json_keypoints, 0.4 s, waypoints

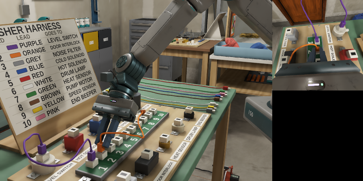R 696 192 64, 37 59 -72, 85 -53 0, 13. Base. Camera 672 871 417, -9 -95 -30, -100 9 0
{"arm": {"points": [652.0, 121.5, 150.3, 682.0, 201.0, 63.9, 709.8, 183.6, 63.9]}, "base": [0.0, 0.0, 0.000]}

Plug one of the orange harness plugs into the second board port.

{"arm": {"points": [655.2, 125.0, 139.2, 689.9, 200.3, 51.9, 706.8, 189.8, 51.8]}}
